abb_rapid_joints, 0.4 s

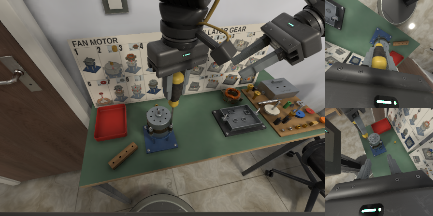R joints 130 59 -99 120 -49 44 91, 424 -196 316, 0 71 -71, 100 -1 0, 46. L joints 154 -5 -117 107 -35 51 -120, 372 -31 280, 0 1 -100, -47 88 1, 29. Torso joints 618. Base. Head 0 50. Camera 126 -1 509, 64 0 -77, 0 -100 0
T_ROB_R: MoveAbsJ [129.7,59.0,-98.8,120.0,-48.9,43.9,90.7], vmax, fine, tool0;
T_ROB_R: g_MoveTo 45.8;
T_ROB_L: MoveAbsJ [153.6,-4.8,-117.5,106.5,-35.4,51.5,-120.1], vmax, fine, tool0;
T_ROB_L: g_MoveTo 28.9;
Set_torso [617.6];
Set_base [0.0,0.0,0.0];
Set_head [-0.1,50.0];

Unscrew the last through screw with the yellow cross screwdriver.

T_ROB_R: MoveAbsJ [129.7,59.0,-98.8,119.8,-49.0,44.0,90.6], vmax, fine, tool0;
T_ROB_L: MoveAbsJ [148.0,-2.8,-110.4,106.0,-46.8,49.2,-63.4], vmax, fine, tool0;
T_ROB_L: g_MoveTo 0.4;
